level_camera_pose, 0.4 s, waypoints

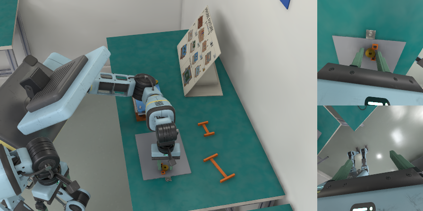R -287 990 620, 0 100 0, -29 0 -96, 110. L 33 1314 985, 0 100 0, -100 0 -4, 36. Base. Camera 1337, 0 70 72, 100 0 0
R428748405500600500471500404110 L508828496500600500400500496036 B500500500

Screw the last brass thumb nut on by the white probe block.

L508829496500600500400500496000
